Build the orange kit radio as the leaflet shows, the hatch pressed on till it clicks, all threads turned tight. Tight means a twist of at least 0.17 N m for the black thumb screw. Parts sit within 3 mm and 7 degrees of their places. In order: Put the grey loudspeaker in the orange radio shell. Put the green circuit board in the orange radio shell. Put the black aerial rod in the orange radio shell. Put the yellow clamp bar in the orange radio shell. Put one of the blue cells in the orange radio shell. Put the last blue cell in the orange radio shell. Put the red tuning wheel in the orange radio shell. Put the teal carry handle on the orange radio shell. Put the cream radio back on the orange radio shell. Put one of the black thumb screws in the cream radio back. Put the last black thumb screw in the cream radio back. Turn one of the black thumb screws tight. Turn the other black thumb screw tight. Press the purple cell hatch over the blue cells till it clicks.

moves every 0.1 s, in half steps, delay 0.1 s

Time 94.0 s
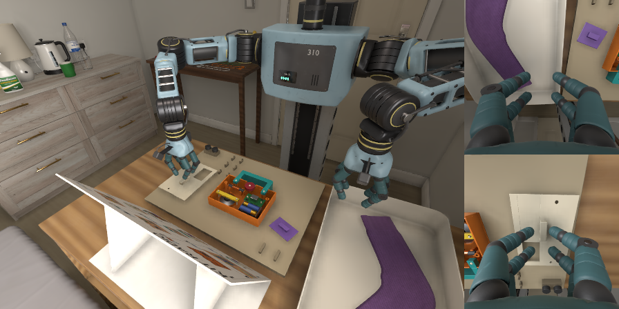C536 R454619403501600500416501555021t518481630i519519631m481519631r481481631e444544477 L566597351502600503416500554032t519524631i519476631m481476631r481524631e637529373

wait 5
R502498501
hold
R502498501
hold
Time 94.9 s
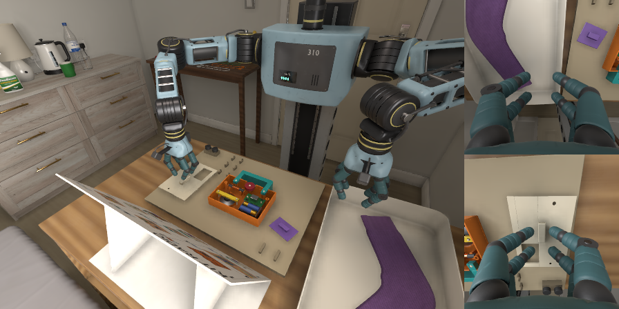C536 R453619403500600499417500556021t518481630i519519631m481519631r481481631e444545477 L566597351502600503416500554032t519524631i519476631m481476631r481524631e637529373

hold
R502510501
R501522503
R501530503502502501500
R501532503
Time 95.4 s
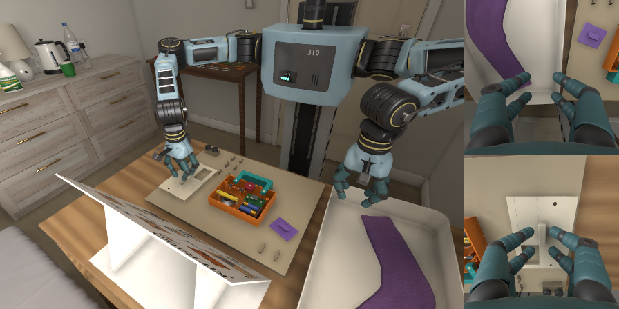C536 R453621403500600499417500556021t518481630i519519631m481519631r481481631e444545476 L566597351502600503416500554032t519524631i519476631m481476631r481524631e637529373

R501528503
R502524501
hold
hold
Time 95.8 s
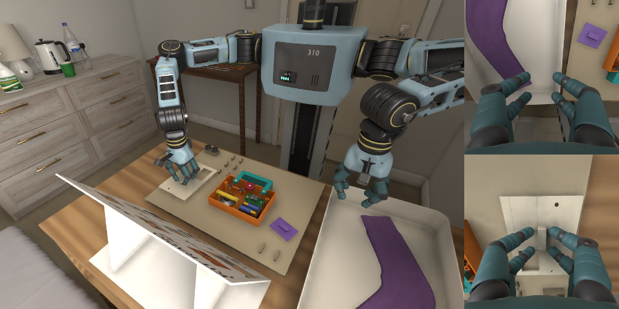C536 R453626403500600500418500557021t518481630i519519631m481519631r481481631e445547475 L566597351502600503416500554032t519524631i519476631m481476631r481524631e637529373

R501502503
hold
hold
Rt500504500i500495500m500496500r500506499
hold
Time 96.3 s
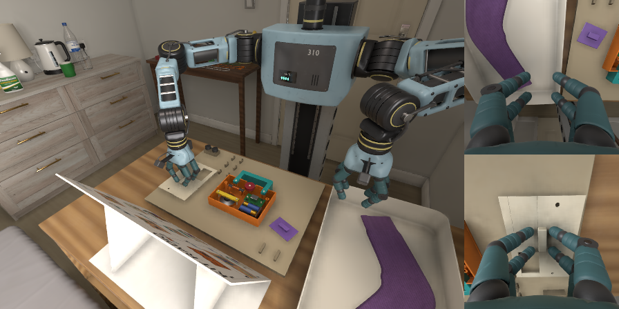C536 R454627403500600500418500557021t518481630i519519631m481519631r481481631e445548475 L566597351502600503416500554032t519524631i519476631m481476631r481524631e637529373

Rm500496500r500505500
Rt500504500i500495500m500496500r500504500
Ri500495500m500496500r500504500
Rt500501501i500499500m500501500r500499500
Rt500503498i500493497m500493497r500507497
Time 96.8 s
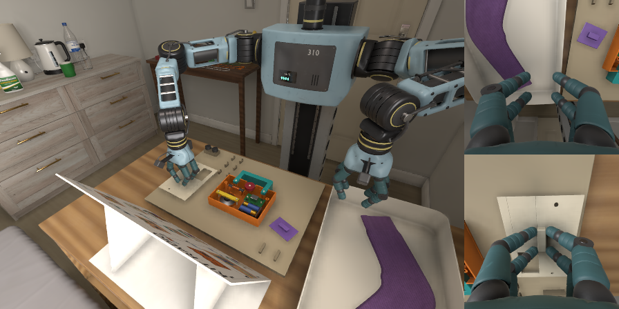C536 R454627403500600500418500557011t518486631i519514632m481514631r481487631e445548475 L566597351502600503416500554032t519524631i519476631m481476631r481524631e637529373

R499496502t500508497i500486494m500486494r500514494
R499484502t500511495i500481491m500480491r500520491
R504466501500502500500m500482492e500482500
R517446495500514500500e501474496 Le496492500
R535432487500528500500e505470487
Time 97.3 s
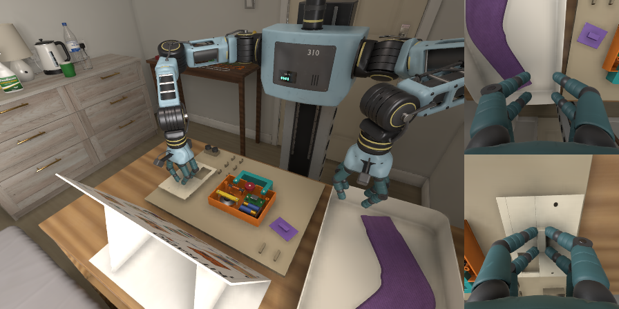C536 R453625403500600500418500557009t518487630i519512631m481513630r481488631e445547475 L566597351502600503416500554032t519524631i519476631m481476631r481524631e637528373

R561444474500554500500r500518492e512476468 Le498504499
R587462460500580500500e521480450
R616482447500606500500
R634490437500624500500
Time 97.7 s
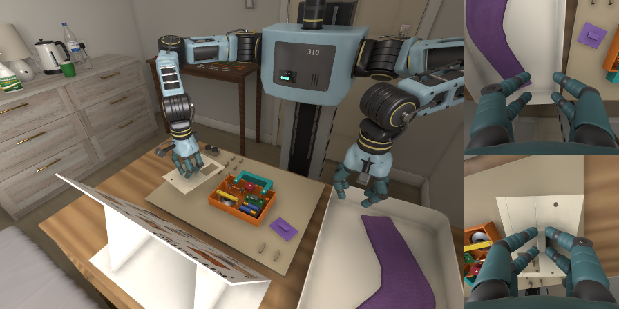C536 R461616399500600500434500575008t518487630i519512631m481513630r481488631e446542472 L566597351502600502416500554032t519524631i519476631m481476631r481524631e637528373

R642496433500634500500
R644498434500636500500
R632500438498628499500
R614498446498612499500
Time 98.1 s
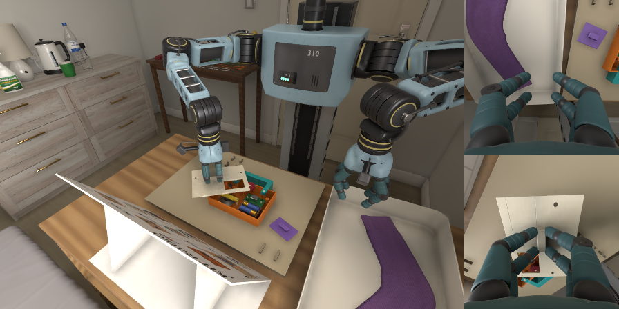C536 R482615389499600501497499600008t518487630i519512631m481513630r481488631e454542457 L566597351502600503416500554032t519524631i519476631m481476631r481524631e637529373

R586498459498586499500
R559498473498560499500
R533500487498534499500
R515502495
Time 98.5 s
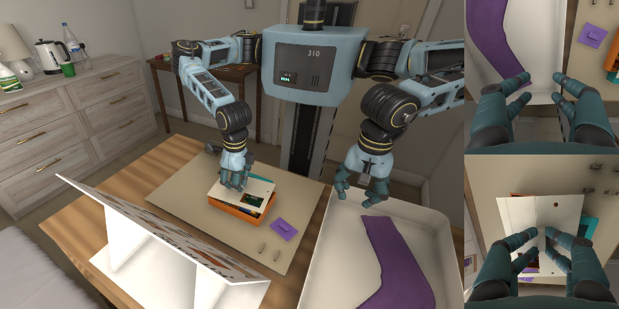C536 R498615381499600501547500588008t518487630i519512631m481513630r481488631e463542446 L566597351502600503416500554032t519524631i519476631m481476631r481524631e637529373

R504504500
hold
hold
hold
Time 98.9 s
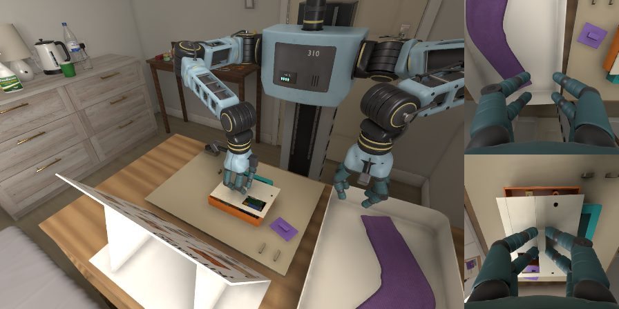C536 R500616380500600500553500585008t518487630i519512631m481513630r481488631e464543445 L566597351502600503416500554032t519524631i519476631m481476631r481524631e637529373

hold
hold
hold
R498498506
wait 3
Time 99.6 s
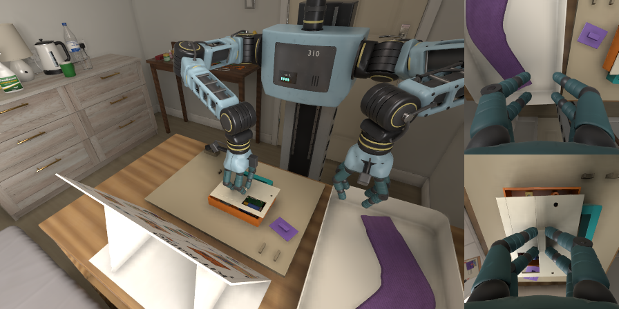C536 R500616380500600500553500585008t518487630i519512631m481513630r481488631e464543445 L566597351502600503416500554032t519524631i519476631m481476631r481524631e637529373

hold
R497500503500502500500
R493500506
R490502509
R489504513501504498500
R489508513
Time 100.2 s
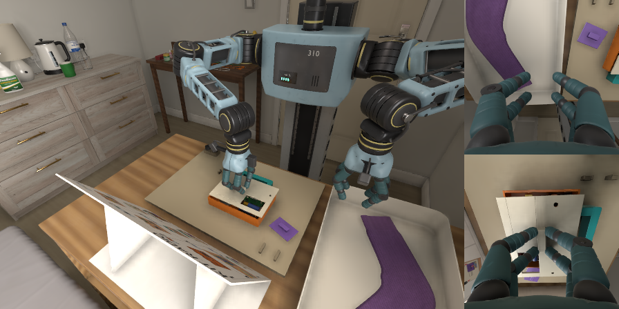C536 R499616381500600500554500584008t518487630i519512631m481513630r481488631e463543446 L566597351502600503416500554032t519524631i519476631m481476631r481524631e637529373

R490510511
R493512508500502500500
R496514505
R499514504
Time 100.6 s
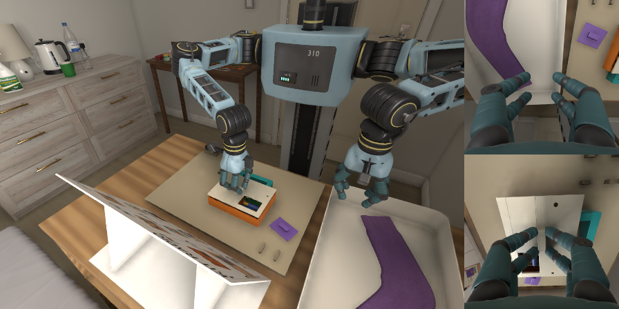C536 R497618382500600501555499583008t518487630i519512631m481513630r481488631e462543447 L566597351502600503416500554032t519524631i519476631m481476631r481524631e637529373

R499512502
hold
hold
hold
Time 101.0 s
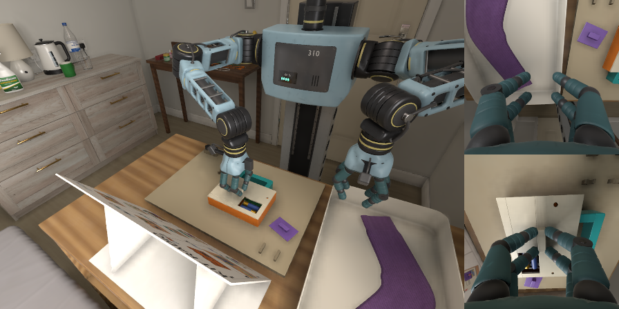C536 R497620382500600500556500583008t518487630i519512631m481513630r481488631e462544447 L566597351502600503416500554032t519524631i519476631m481476631r481524631e637529373

hold
R499502504t500505498i500491497m500491497r500509497
Rt500501500i500501500m500501500r500501500
Rt500498500i500502500m500502500r500498500
R499500502t500496500i500504500m500504500r500496500
R499486502t500490500i500510500m500509500r500488500
R500470504t500490500i500511500m500510500r500487500
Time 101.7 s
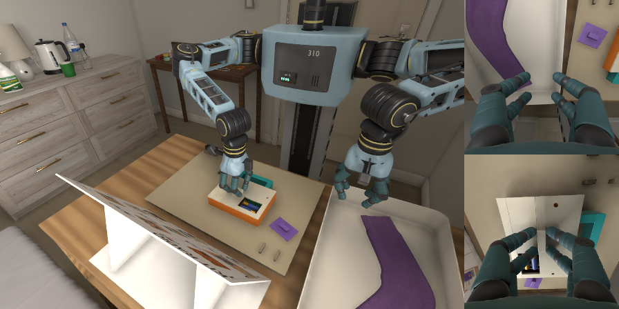C536 R497620382500600500556499583015t518484630i519515631m481516631r481486631e462544447 L566597351502600503416500554032t519524631i519476631m481476631r481524631e637529373

R500464506i500508500m500507500r500490500
R498470512498498499500t500498501r500496500
R493482531499496497500i500501500r500499500
R484490556497492497500r500501500
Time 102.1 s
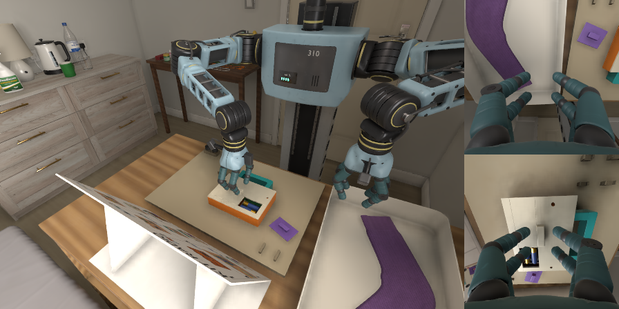C536 R497615383500600500555500583033t518476631i519525631m481524631r481475631e461542448 L566597351502600503416500554032t519524631i519476631m481476631r481524631e637529373

R475494591496488494500
R468496622495484492500e429484606
R460498647495480490500e425488632
R457498661496478488500
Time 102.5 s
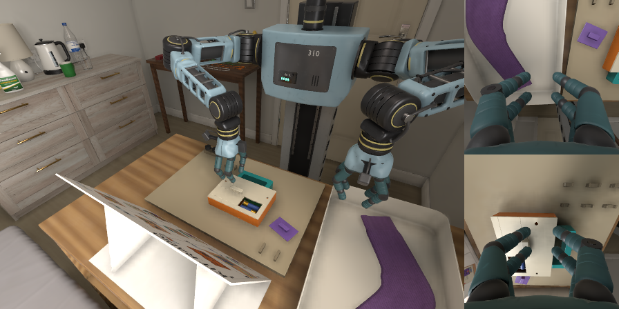C536 R493615397503600497550501587032t518476631i519525631m481525631r481475631e453541458 L566597351502600503416500554032t519524631i519476631m481476631r481524631e637529373

R457498668497478486500
R460498666497478486500
R463500659497478486500
R466500645498480489500
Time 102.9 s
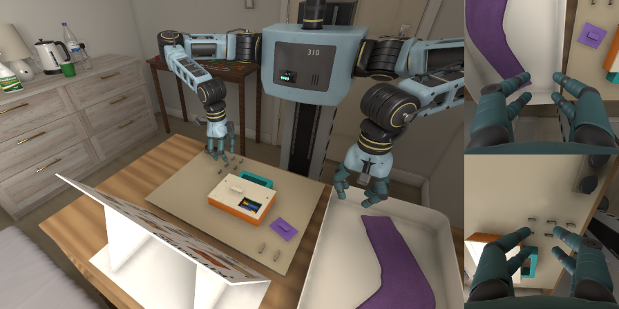C536 R486614422511599495539501592032t518476631i519525631m481525631r481475631e442541485 L566597351502600503416500554032t519524631i519476631m481476631r481524631e637528373

R473504620499484491500
R480508589500488494500
R488510555501492496500
R493512530
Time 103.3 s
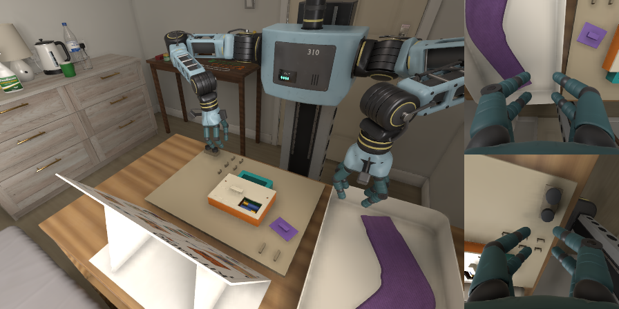C536 R481615440516599494531501595032t518476631i519525631m481525631r481475631e443545510 L566597351502600503416500553032t519524631i519476631m481476631r481524631e637528373

hold
R500506506
hold
hold
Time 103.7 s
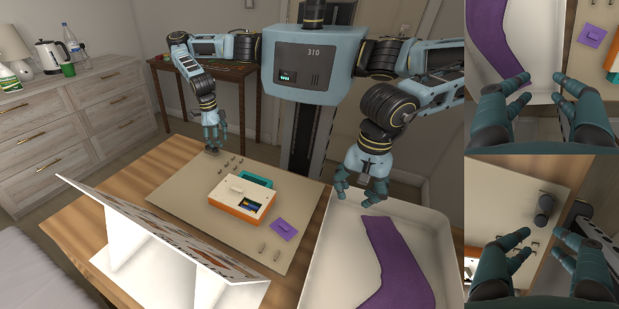C536 R481616442517598495530500595032t518476631i519525631m481525631r481475631e444546515 L566597351502600503416500554032t519524631i519476631m481476631r481524631e637528373

hold
R500500500
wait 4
R502498501
hold
R503500499
hold
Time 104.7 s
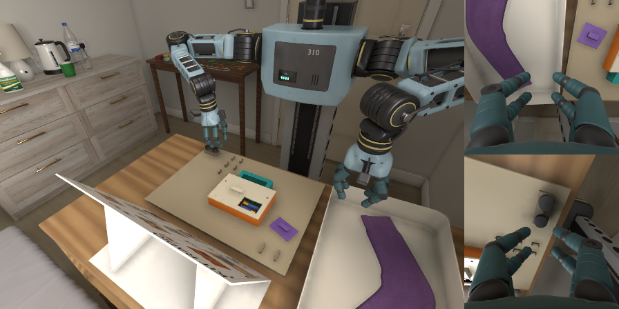C536 R481617442517598495530500595032t518476631i519525631m481525631r481475631e444546514 L566597351502600503416500554032t519524631i519476631m481476631r481524631e637528373

R502500501
hold
hold
R501510503
R502522501
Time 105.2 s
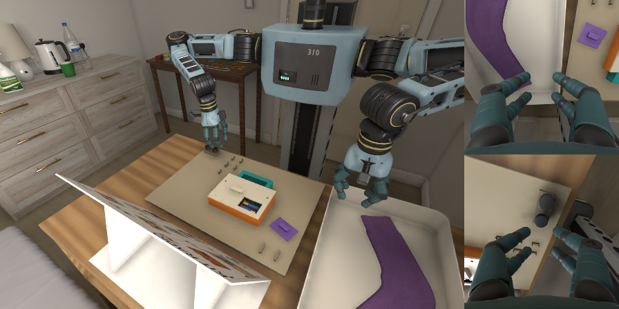C536 R481617442517598495530500595032t518476631i519525631m481525631r481475631e444546514 L566597351502600503416500554032t519524631i519476631m481476631r481524631e637528373

R502532501498498499500
R502534501
R501530503
R501524503
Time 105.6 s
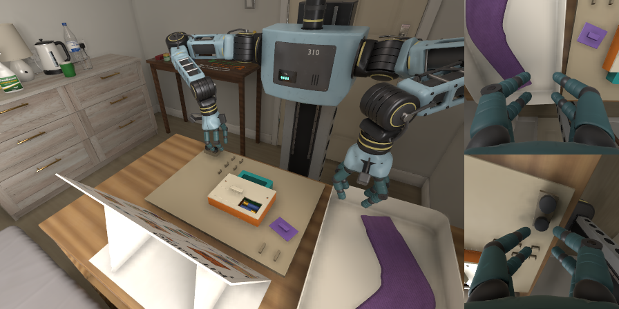C536 R481621442517598495529500596032t518476631i519525631m481525631r481475631e444547513 L566597351502600503416500554032t519524631i519476631m481476631r481524631e637528373

R499516502
R500508500
hold
hold
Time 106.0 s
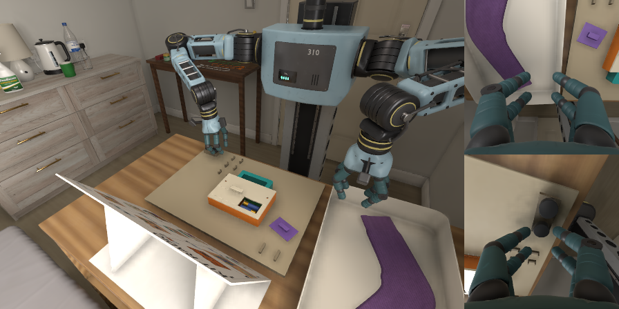C536 R481624442517598495529500596032t518476631i519525631m481525631r481475631e443548513 L566597351502600503416500554032t519524631i519476631m481476631r481524631e637528373

hold
Rt501511500i500489500m500489500r500512500
Rt501504499i500495499m500496499r500505499
Rt500505499i500496500m500497500r500504500
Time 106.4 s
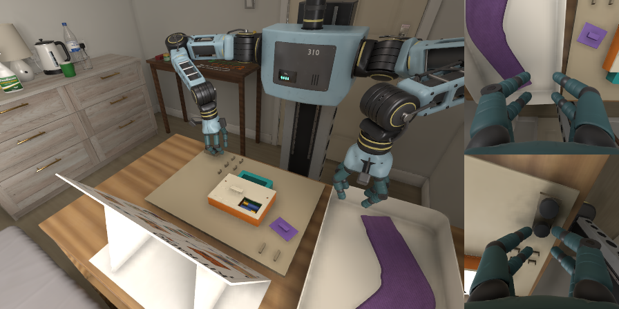C536 R481624442517598495529500596023t518481632i519520631m481520631r481480631e443548512 L566597351502600503416500554032t519524631i519476631m481476631r481524631e637528373

R501498503500502500500i500500499m500496500r500505500
Rt499500500r500504500
Rr500505500
Rt500501500i500499500m500499500r500501500
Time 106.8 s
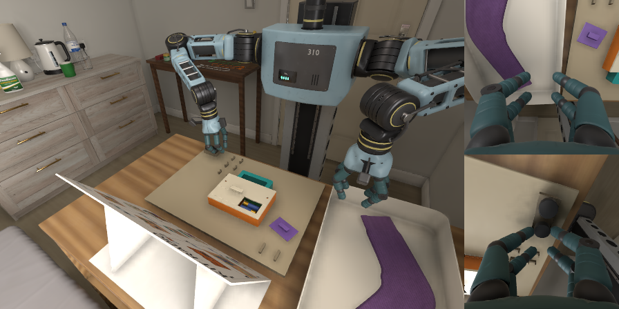C536 R481624442517598495530500595023t518481631i519520631m481516631r481485631e443548513 L566597351502600503416500554032t519524631i519476631m481476631r481524631e637528373

Rt501505499i500493499m500495498r500506498
Rt501509497i500487496m500489495r500511495
R502498501t500511496i500484494m500486494r500514493
R502484501t500510496r500510495
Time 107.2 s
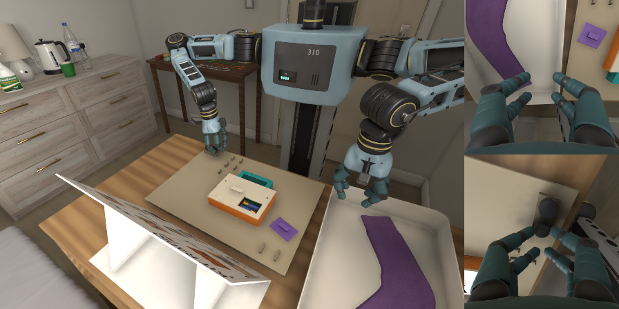C536 R481624442517598495530500595019t519483631i519519631m481509628r481492628e443548513 L566597351502600503416500554032t519524631i519476631m481476631r481524631e637528373

R502464501499498502500t500510496i500484494r500507497
R505438493499492502500
R513422483500482500500t500510497
R527432461500460500500e489466438
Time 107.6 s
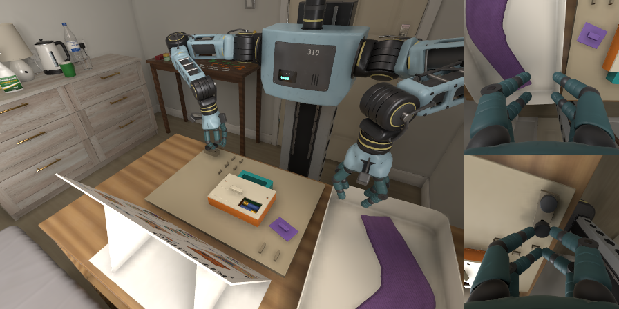C536 R481618441517598495528501596019t519484630i519519630m481507627r481495627e444547513 L566597351502600503416500554032t519524631i519476631m481476631r481524631e637528373

R543454437500436500500
R560476407500410500500
R574490387500390500500
R583496373500376500500
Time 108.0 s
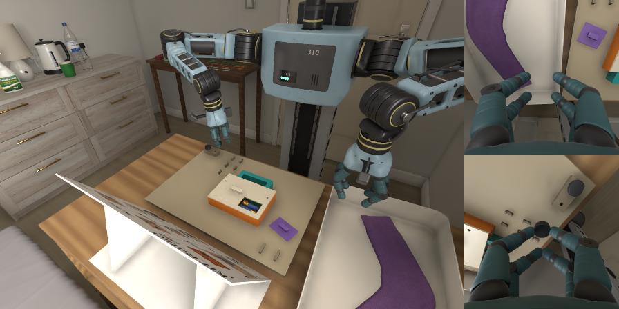C536 R488611431517599501493500600019t519484631i519519630m481507627r481495627e442542499 L566597351502600502416500554032t519524631i519476631m481476631r481524631e637528373

R588498366498370499500
R589498364498368499500
R589498362498366499500e596506322
R587500362498366499500e614510337
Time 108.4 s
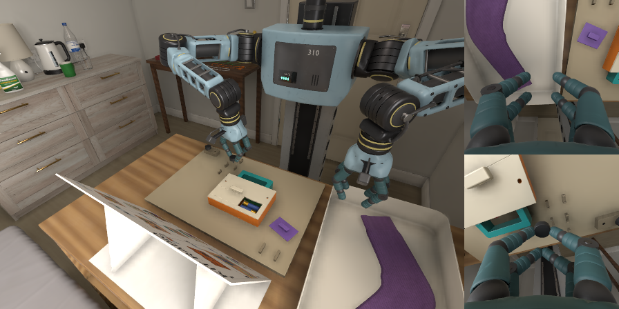C536 R500611410512598513430499571019t519484631i519519630m481507627r481495627e448540467 L566597351502600502416500554032t519524631i519476631m481476631r481524631e637528373

R585500363496368499500e626512357
R577500373496380499500
R567498388496394499500
R548500417498420499500
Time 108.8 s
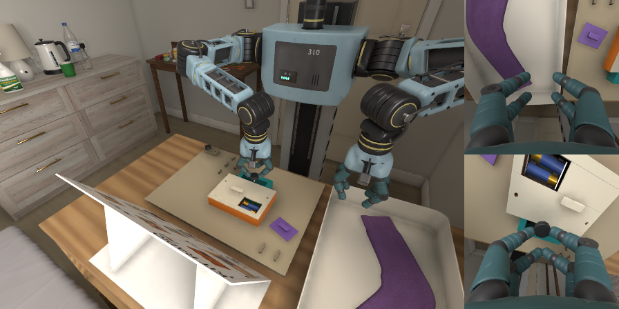C536 R513610389501598518400500510019t519484631i519519630m481507627r481495627e467541443 L566597351502600503416500554032t519524631i519476631m481476631r481524631e637528373

R532500443498444499500
R516508470i501484494
R507514486i501484494
R501516496497494501500i501484494
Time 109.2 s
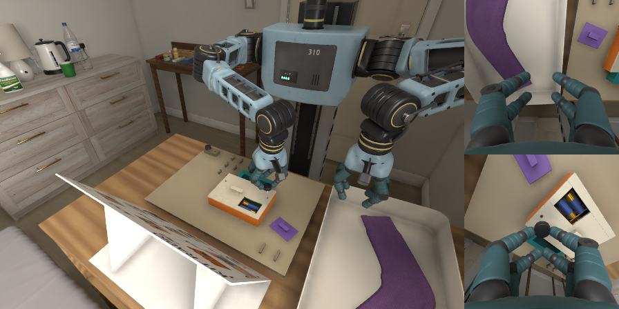C536 R518611379497598518402500479019t519484631i519519630m481507627r481495627e480543434 L566597351502600503416500554032t519524631i519476631m481476631r481524631e637528373

R498512499i501484494
Ri501484494
R499504504498500499500i502484494
Ri502484494
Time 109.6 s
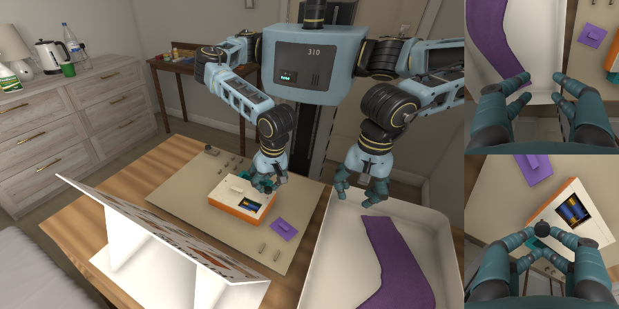C536 R519613379496598517403500477019t519484631i519519630m481507627r481495627e481545434 L566597351502600503416500554032t519524631i519476631m481476631r481524631e637528373

Ri502484494
Ri502484494
Ri502484494
Ri502484494
Ri502484494
Ri502484494
Ri502483494
Ri502483494
R499498504i502484494
Ri502484494
Ri502484494
Ri502484494
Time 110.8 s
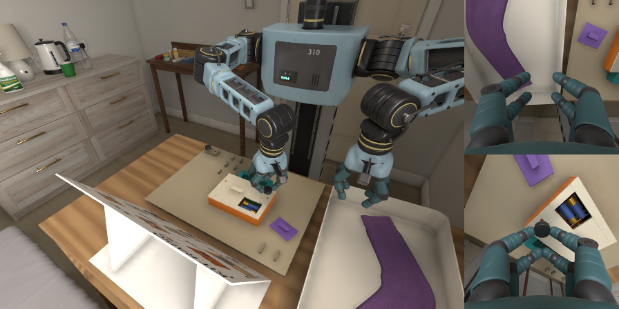C536 R518613379496599516403500478019t519484631i519518630m481507627r481495627e480545434 L566597351502600503416500554032t519524631i519476631m481476631r481524631e637528373

Ri502484494
Ri503484494
Ri503484494
R499504504i503484494
R499510504i503483494
R499516502i503483494
R499518502i503484494
R499518502i503484494
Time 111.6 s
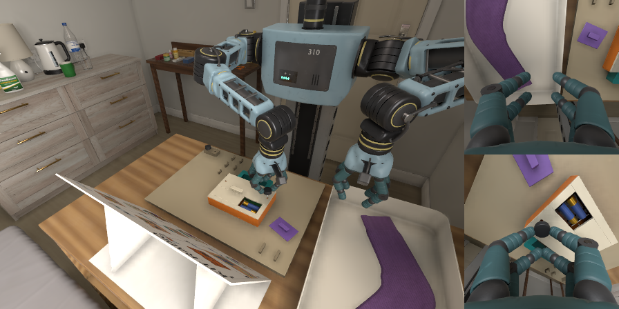C536 R518614379496599517403500478019t519484631i519518631m481507627r481495627e480545434 L566597351502600503416500554032t519524631i519476631m481476631r481524631e637528373

R499516502i503483494
R499512502i503483494
Ri503483494
Ri503484494
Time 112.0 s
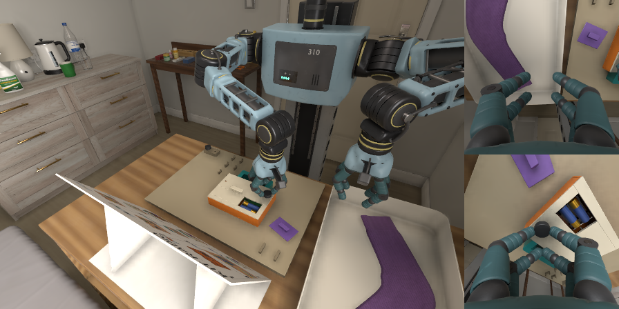C536 R518617379496599517403500478019t519484631i519518631m481507627r481495627e481547434 L566597351502600503416500554032t519524631i519476631m481476631r481524631e637528373

Ri503484494
Ri503483494
Ri503483494
Ri503483494
Rt500505498i502491497m500497499r500503499
Rt500501500i500500499m500499500r500499500
Rt500498500i500502500m500502500r500498500
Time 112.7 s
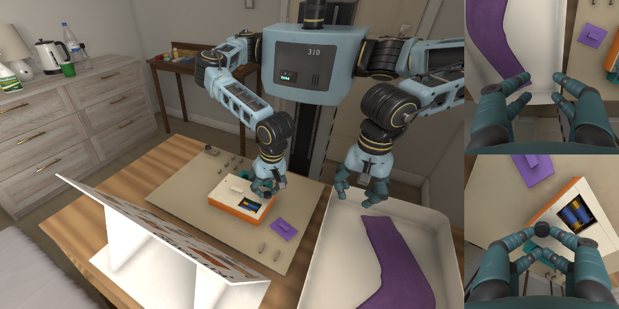C536 R518618379496599517403500478019t519483631i519518631m481507627r481495627e481547434 L566597351502600503416500554032t519524631i519476631m481476631r481524631e637528373

Rt500496500i500504500m500504500r500496500
R499490504t500492500i500507500m500511501r500489501
R499478504m500512502r500486502
R498470506t500497500i500502500m500511503r500487503 L493498506
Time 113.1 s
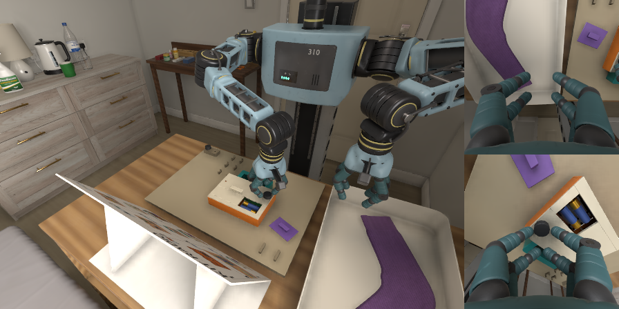C536 R518618379496599517403500478028t519479631i519523631m481511628r481490628e481547434 L566597351502600503416500554032t519524631i519476631m481476631r481524631e637528373

R497474508500498500500m500508502r500491502 L485498512
R489482519500494500500 L465498525
R475490540500488500500m500503501r500497501 L440500540
R452494566500482500500 L413500557
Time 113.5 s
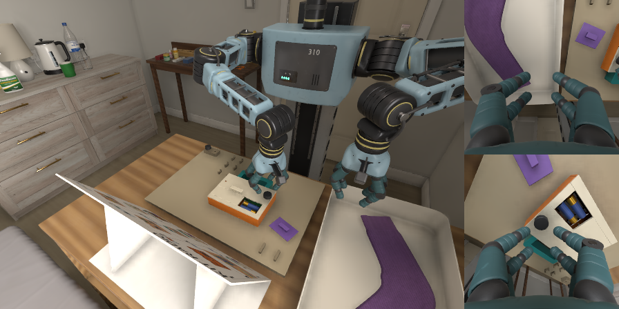C536 R518614380496599516403500477033t519476631i519525631m481522630r481477630e479545435 L564597352502600503416500554032t519524631i519476631m481476631r481524631e636528372

R432498592500472500500 L388498572e401478480
R417498614502466501500m500501500 L373498583497500501500e380474485
R407500630503460499500 L365498589e371480491
R403498637503458499500 L367504587e368486498
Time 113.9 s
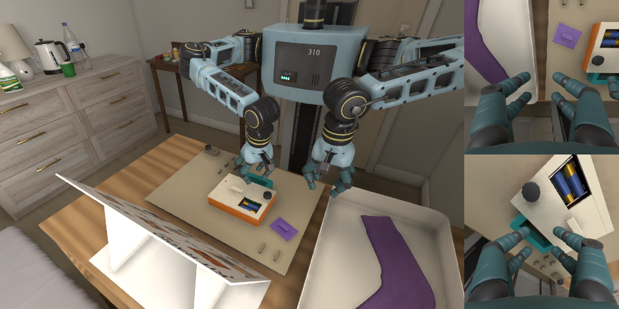C536 R509613392494599515407499464033t519476631i519525631m481524631r481476631e467542443 L549597361502600502416501554032t519524631i519476631m481476631r481524631e622524369

R404498639503458499500 L375514584e372494506
R404498639502458501500 L395534572
R404500639502458501500 L420560556
R404500639504456501500 L446572537
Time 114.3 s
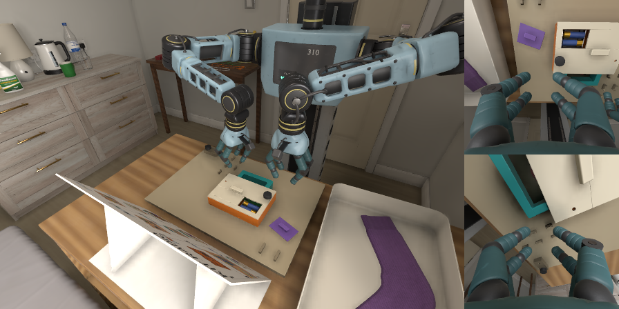C536 R493613412491599513417500444033t519476631i519525631m481525631r481476631e451540462 L529599374502600501416501554032t519524631i519476631m481476631r481524631e601523369

R404500639504456501500e456498669 L471568521
R408498634504458501500 L488550508
R415500626502460501500 L499530504
R428504608502466501500
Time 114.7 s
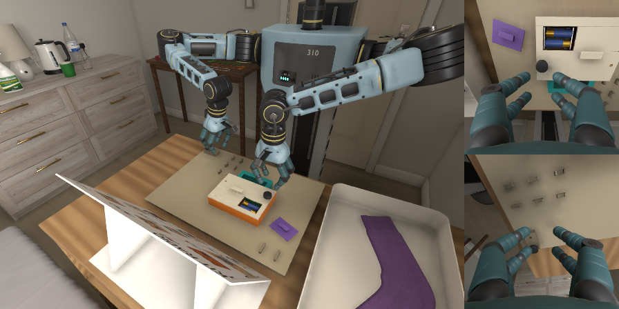C536 R477613434487599511432499426033t519476631i519525631m481525631r481476631e442540489 L522610379502600502416501554032t519524631i519476631m481476631r481524631e592528370

R445512586502474501500
R461516558504482501500
R479516533
R490514515
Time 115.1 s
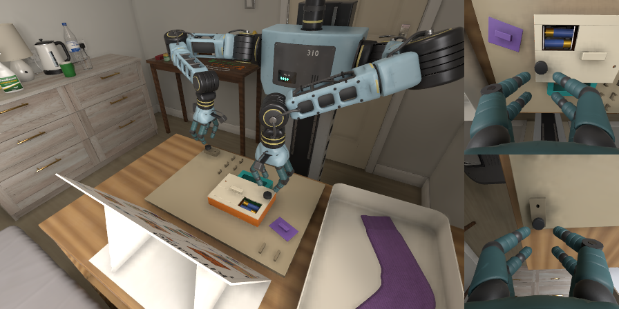C536 R467614449486599509445500417033t519476631i519525631m481525631r481476631e443544512 L522611379502600502416501554032t519524631i519476631m481476631r481524631e592529369

R498510506
hold
hold
hold
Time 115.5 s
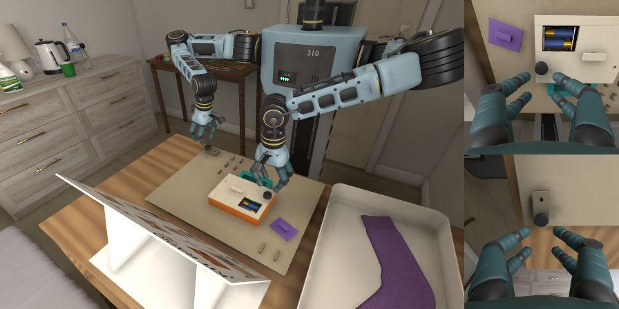C536 R465617450486598510447500415033t519476631i519525631m481525631r481476631e444545513 L522611379502600502416500554032t519524631i519476631m481476631r481524631e592529369

hold
hold
hold
R504498500 L504500500
R505498498
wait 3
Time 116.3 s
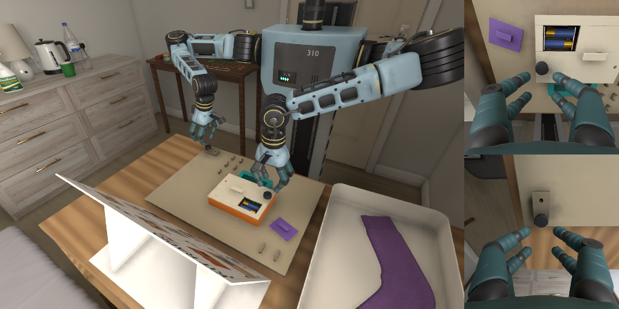C536 R466617450485598510447500415033t519476631i519525631m481525631r481476631e443545513 L522611379501600502416500554032t519524631i519476631m481476631r481524631e592529369

hold
R504512501 L503510499
R504524501 L503522499502500501500
R504532501497500501500 L501532498
R504532501 L501532498e490512498
